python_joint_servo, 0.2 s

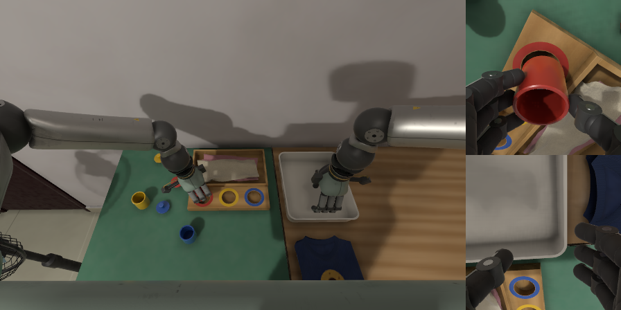R joints 98 55 -123 121 -64 -10 -28, 410 -277 174, 0 1 -100, -100 -1 0, 59, tips 0 -39 145, 23 38 147, 0 38 146, -23 37 146. L joints 81 34 -114 103 -53 -15 2, 473 119 98, 8 -15 -99, 89 45 1, 46, tips 0 30 145, 23 -26 146, 0 -33 147, -23 -24 146. Torso joints 882. Base. Camera 128 -2 798, 58 0 -82, 0 -100 0
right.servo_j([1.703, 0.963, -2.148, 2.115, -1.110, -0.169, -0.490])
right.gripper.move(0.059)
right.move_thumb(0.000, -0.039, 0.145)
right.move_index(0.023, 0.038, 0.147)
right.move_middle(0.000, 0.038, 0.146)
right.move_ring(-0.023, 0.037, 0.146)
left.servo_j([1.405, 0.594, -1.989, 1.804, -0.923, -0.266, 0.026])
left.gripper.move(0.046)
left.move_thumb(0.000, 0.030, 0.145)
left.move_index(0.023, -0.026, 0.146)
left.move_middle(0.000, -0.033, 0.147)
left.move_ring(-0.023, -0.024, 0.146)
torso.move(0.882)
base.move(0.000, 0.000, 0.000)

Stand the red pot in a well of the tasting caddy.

right.move_ring(-0.023, 0.038, 0.146)
left.servo_j([1.393, 0.581, -1.991, 1.797, -0.914, -0.274, 0.020])
left.gripper.move(0.031)
left.move_thumb(0.000, 0.019, 0.142)
left.move_index(0.023, -0.022, 0.145)
left.move_middle(0.000, -0.019, 0.144)
left.move_ring(-0.023, -0.022, 0.145)
